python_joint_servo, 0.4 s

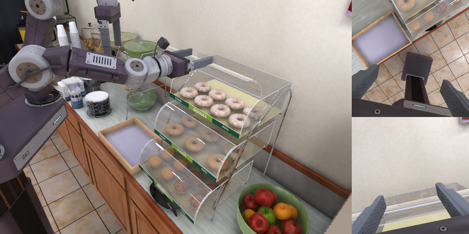R joints -19 47 59 118 30 58, 703 154 1587, 70 71 -1, 71 -70 0, 90. L joints 0 15 53 0 112 0, 390 188 1588, 0 0 -100, 0 -100 0, 110. Torso joints 991. Camera 683 -649 1866, -5 83 -56, 100 9 3
right.servo_j([-0.328, 0.822, 1.027, 2.063, 0.530, 1.012])
right.gripper.move(0.090)
left.servo_j([-0.002, 0.266, 0.918, -0.001, 1.957, 0.001])
left.gripper.move(0.110)
torso.move(0.991)

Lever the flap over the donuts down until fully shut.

right.servo_j([-0.348, 0.930, 0.818, 1.924, 0.470, 1.180])
left.servo_j([-0.001, 0.261, 0.924, -0.001, 1.957, 0.001])
